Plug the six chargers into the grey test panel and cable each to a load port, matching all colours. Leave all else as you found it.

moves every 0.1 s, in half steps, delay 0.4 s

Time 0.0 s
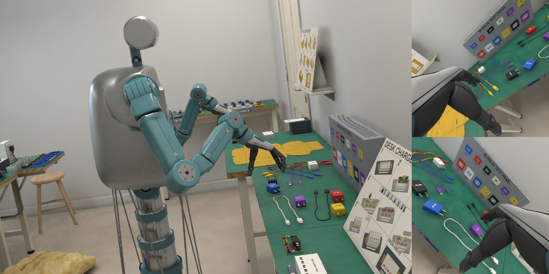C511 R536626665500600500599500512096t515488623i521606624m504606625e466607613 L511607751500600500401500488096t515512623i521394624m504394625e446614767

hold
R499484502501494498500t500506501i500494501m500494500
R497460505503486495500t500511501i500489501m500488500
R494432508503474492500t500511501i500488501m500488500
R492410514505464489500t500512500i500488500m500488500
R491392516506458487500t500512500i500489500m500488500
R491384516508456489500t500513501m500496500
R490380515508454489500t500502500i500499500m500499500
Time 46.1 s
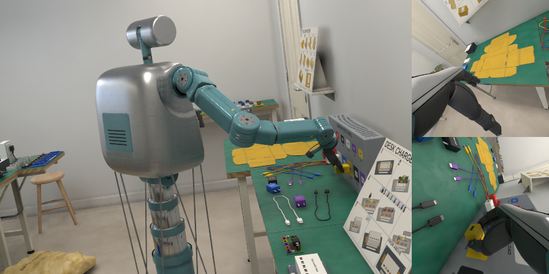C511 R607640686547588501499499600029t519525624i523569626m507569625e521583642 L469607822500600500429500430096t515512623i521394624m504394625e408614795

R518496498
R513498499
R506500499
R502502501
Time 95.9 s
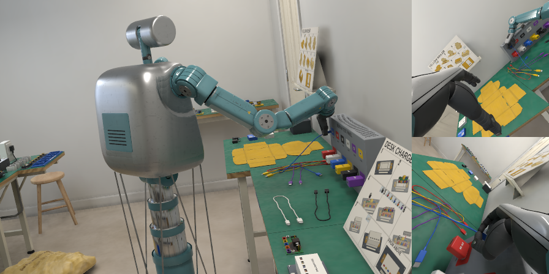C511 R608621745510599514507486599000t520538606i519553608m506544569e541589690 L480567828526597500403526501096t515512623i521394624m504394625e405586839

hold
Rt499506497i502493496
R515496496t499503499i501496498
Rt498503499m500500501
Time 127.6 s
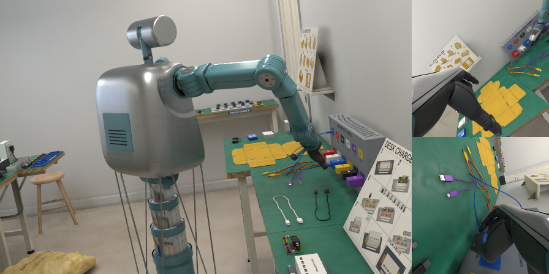C511 R597644705550586499501500600005t518532605i518560606m507543568e549540656 L481568828526597500403526501072t515512623i515395624m506457575e405586839

R481480499
R468466504i500499500e474484460 Le500500500
R453454518502498504500e495448497 Le500500500
R447442526501498506500
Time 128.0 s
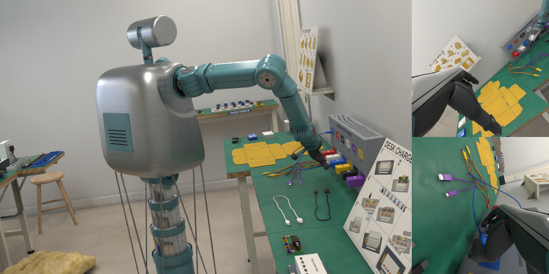C511 R598644706550586500501500600019t516524607i517572608m507544574e549540657 L481568828526597500403526501072t515512623i515395624m506457575e405586839

R446434538503500510500
R443430553505500513500
R440426568508498516500
R441426573508496516500
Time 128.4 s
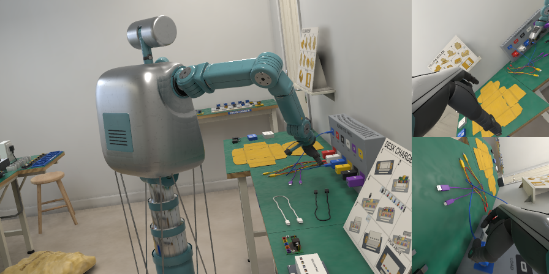C511 R591638707549587500501499600018t517524606i517570608m507544574e546535652 L481567828526597500403526501072t515512623i515395624m506457575e405586839

R441426576508496516500
R443426575507498517500
R441426573507498517500
R441426573510496517500
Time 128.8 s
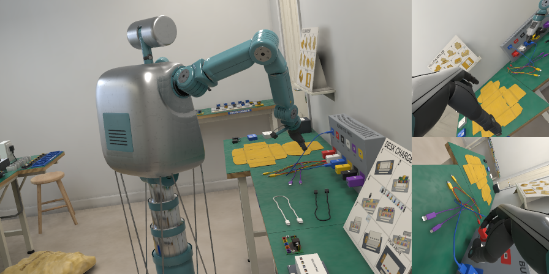C511 R579623718542591504500495600018t517524606i517570608m507544574e547517661 L481568828526597500403526501072t515512623i515395624m506457575e405586839

R443426575510496517500
R443426575507498517500
R441426573507498517500
R441426573510496517500
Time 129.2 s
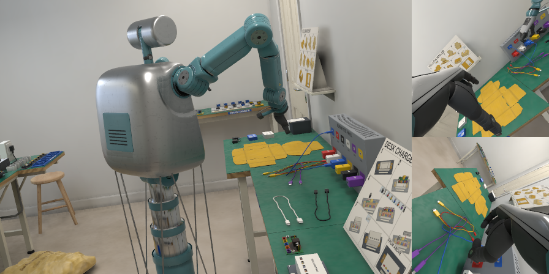C511 R566608734531595510500490600018t517524606i517570608m507544574e544503668 L481568828526597500403526501072t515512623i515395624m506457575e405586839

R441426573510496517500
R444428573508496516500
R445430571508498516500
R448436566508498516500
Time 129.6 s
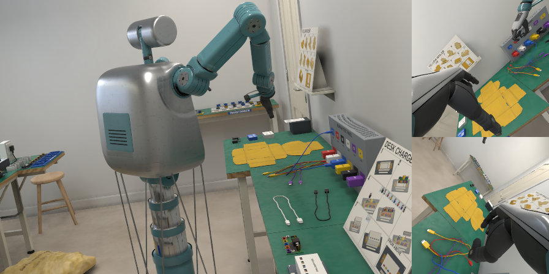C511 R553592750519597516499484599018t517524606i517570608m507544574e538493674 L481568828526597500403526501072t515512623i515395624m506457575e405586839

R458446553508498513500
R470460540506498509500
R481476523
hold
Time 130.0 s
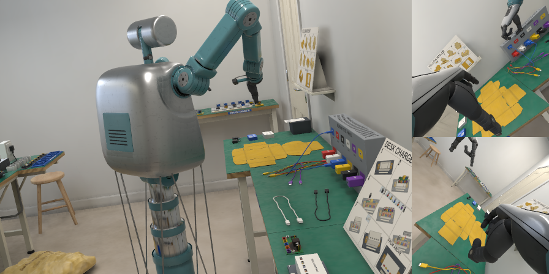C511 R541576766508597522500478598018t517524606i517570608m507544574e534487679 L481568828526597500403526501072t515512623i515395624m506457575e405586839

R499498502502500501500
hold
hold
R510510482497506500500
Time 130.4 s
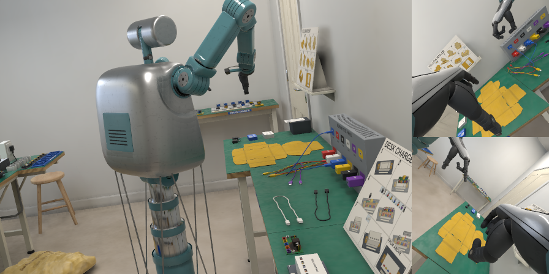C511 R533568775501597525500475597018t517524606i517570608m507544574e532484682 L481568828526597500403526501072t515512623i515395624m506457575e405586839

R521520463496516502500
R530530443493524503500
R537538430490530503500
R541544421489534505500e480488486
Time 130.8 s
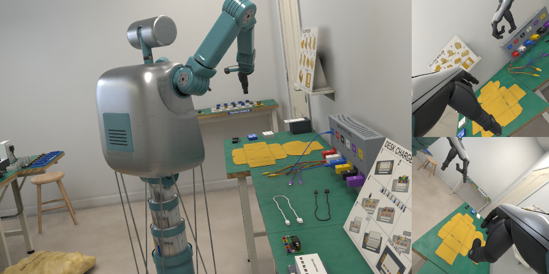C511 R533567775500597526500474597018t517524606i517570608m507544574e532485681 L481568828526597500403526501072t515512623i515395624m506457575e405586839

R543546418489536505500e487494481
R543546415488536504500e492498484
R545546415487536505500e492498490
R545546415487538505500e496498495
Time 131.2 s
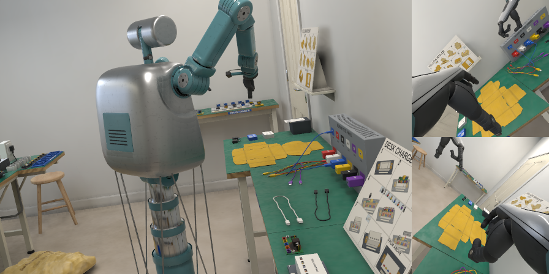C511 R539573764502598521516479596018t517524606i517570608m507544574e528482679 L481568828526597500403526501072t515512623i515395624m506457575e405586839

R545546415488538504500
R545544415488536504500
R544544416488534504500
R539542420487524501500
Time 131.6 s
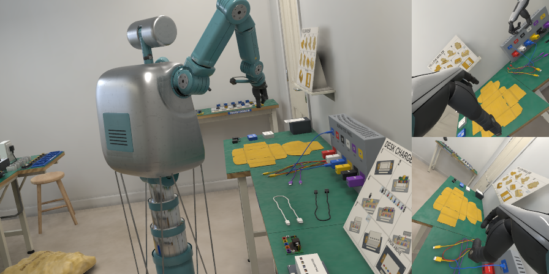C511 R548583746503599513541487590018t517524606i517570608m507544574e527482675 L481568828526597500403526501072t515512623i515395624m506457575e405586839

R533536428489510495500
R520522448491488491500
R506510467494472488500
R500504476495466487500
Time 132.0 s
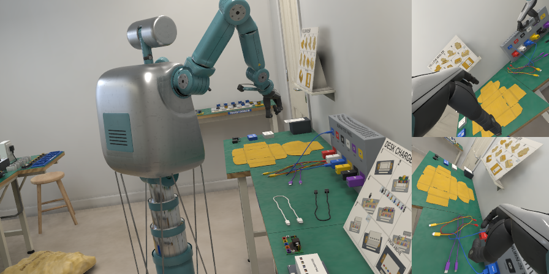C511 R558593727501600504564496577018t517524606i517570608m507544574e528483674 L481568828526597500403526501072t515512623i515395624m506457575e405586839

R501502478495464487500
R499502480495464487500
R498504479495464487500
R499504477496464488500
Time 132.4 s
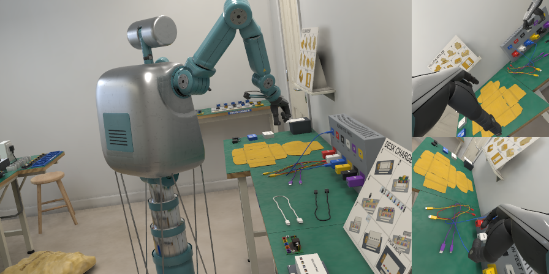C511 R562598716507600499560497580018t517524606i517570608m507544574e529487667 L481568828526597500403526501072t515512623i515395624m506457575e405586839

R499504477496464488500
R500502476496464488500
R500502476495464487500e465570421
R501502478495464487500e467570435
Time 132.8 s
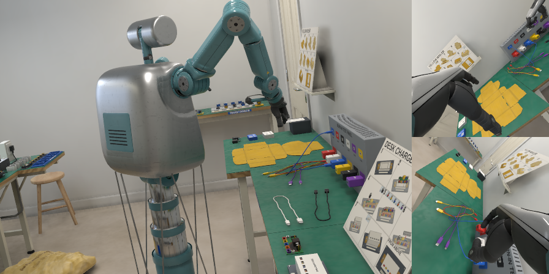C511 R563598711517598498536495593018t517524606i517570608m507544574e526493654 L481568828526597500403526501072t515512623i515395624m506457575e405586839

R499502480496464488500e471564448
R498502482498464486500e473558459
R497498490498466489500
R486482527500478497500
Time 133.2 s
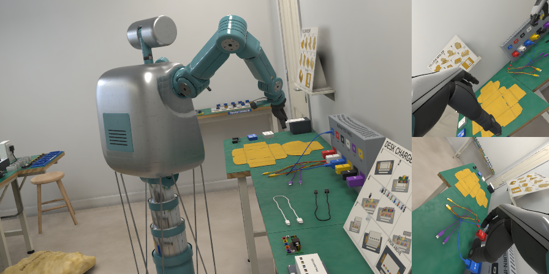C511 R563599706527596502510496599018t517524606i517570608m507544574e520506637 L481568828526597500403526501072t515512623i515395624m506457575e405586839

R473466566504492508500
R464460590508502513500
R462458596510506514500
R462458596508506516500
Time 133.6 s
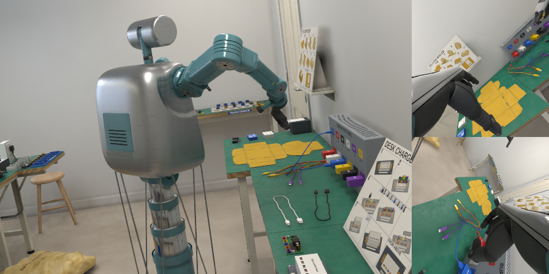C511 R563599703534594508484498599018t517524606i517570608m507544574e514518628 L481568828526597500403526501072t515512623i515395624m506457575e405586839

R464458597508506516500e551476548
R464458597508508516500
R463456598508508516500
R465456598511508515500e545472568
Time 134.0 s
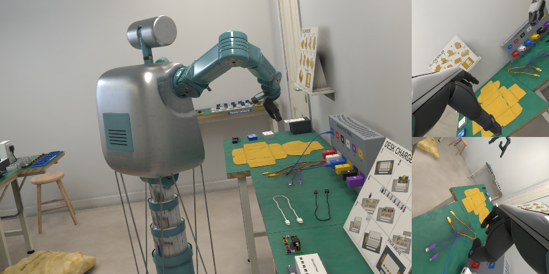C511 R556592719527595512482493598018t517524606i517570608m507544574e521515633 L481568828526597500403526501072t515512623i515395624m506457575e405586839

R466456596511508515500e535454579
R464456597511506515500e523438592
R463458598510506517500e524456588
R466460591508506516500e524478573
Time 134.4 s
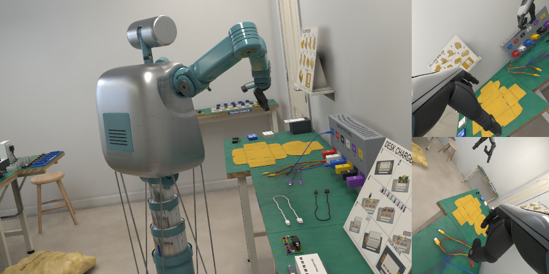C511 R548583739517597515488486598018t517524606i517570608m507544574e532510644 L481568828526597500403526501072t515512623i515395624m506457575e405586839

R471464580508506513500
R478470563508504510500
R485478546507502507500
R493488524505502503500
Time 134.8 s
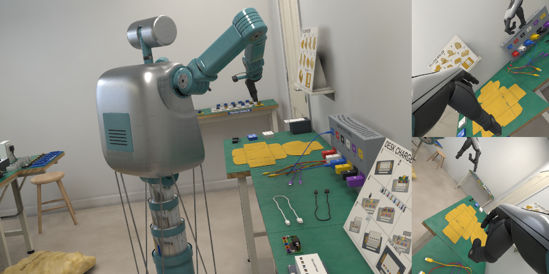C511 R540574760507597521495479598018t517524606i517570608m507544574e538499662 L481568828526597500403526501072t515512623i515395624m506457575e405586839

hold
hold
hold
hold
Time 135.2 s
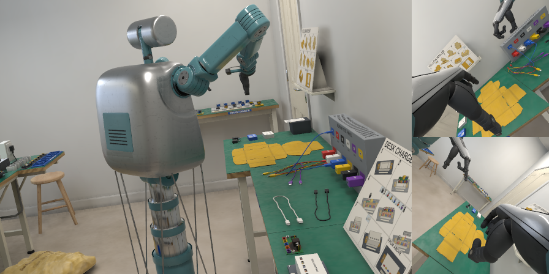C511 R534568774500597525500475597018t517524606i517570608m507544574e541497674 L481568828526597500403526501072t515512623i515395624m506457575e405586839

R500500500 B500500497
B500501492
B500502486
B501502480
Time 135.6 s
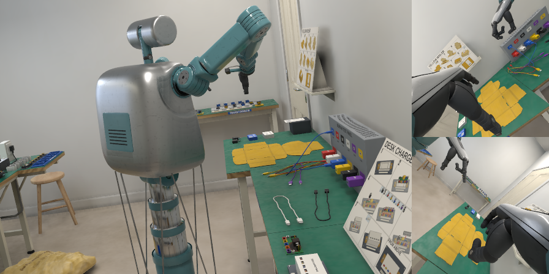C511 R534568775500597526500474597018t517524606i517570608m507544574e542498674 L481568828526597500403526501072t515512623i515395624m506457575e405586839

B501502474
B501503469
B502504463
B502504458
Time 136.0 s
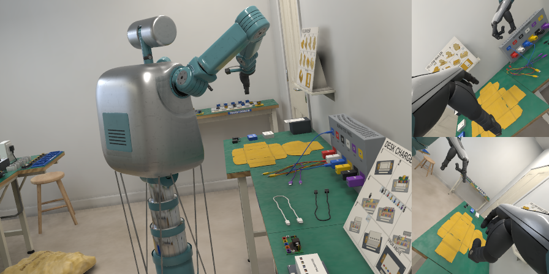C511 R535568772501597526503474596018t517524606i517570608m507544574e541498671 L483568827526597499403526504072t515512623i515395624m506457575e407586840

B502505453
B502505449
B502505444
B502506440
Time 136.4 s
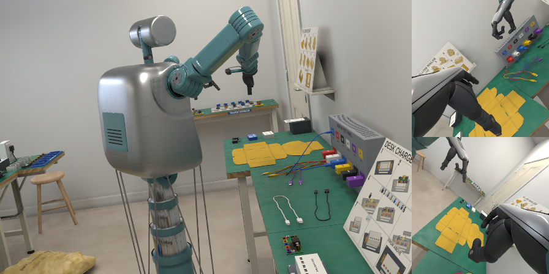C511 R538568763503596526513474596018t517524606i517570608m507544574e535498663 L493568823526597497404526513072t515512623i515395624m506457575e417586843

B503507435
B503507432
B503507428
B503507425
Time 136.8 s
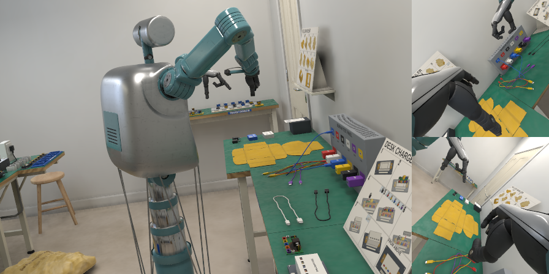C511 R542568748507596525528474592018t517524606i517570608m507544574e523498650 L507568814525597492408526529072t515512623i515395624m506457575e434586846

B504507423
B504508421
B504508419
B503508417
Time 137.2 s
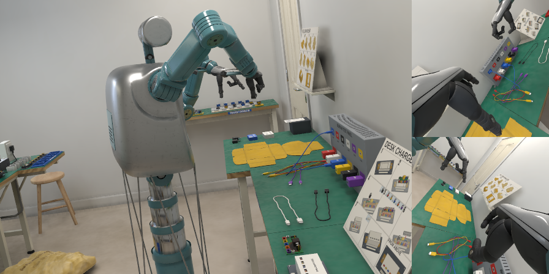C511 R543568727513596523547474584018t517524606i517570608m507544574e504498636 L522568799522597487416526547072t515512623i515395624m506457575e458586846

B503508415
B504509415
B504509415
B504508415
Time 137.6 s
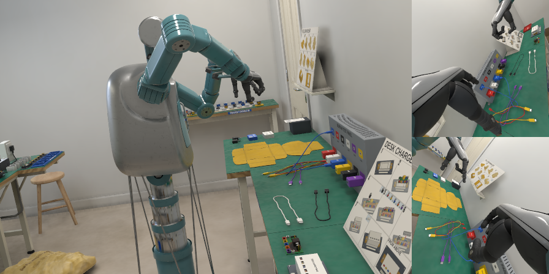C511 R539568704518596519566474570018t517524606i517570608m507544574e479498625 L536568779519597482430526566072t515512623i515395624m506457575e484586840

B504508415
B504508416
B503508417
B503508419
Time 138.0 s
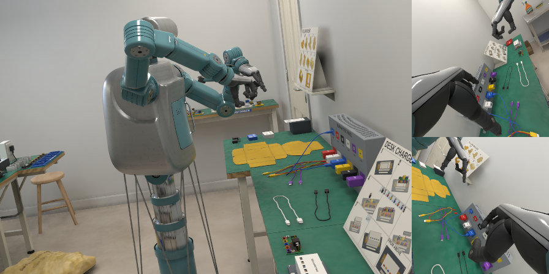C511 R528568681522596514582474551018t517524606i517570608m507544574e450498620 L545568755514597478449526582072t515512623i515395624m506457575e510586826

B503508421
B504508423
B504507426
B503507429
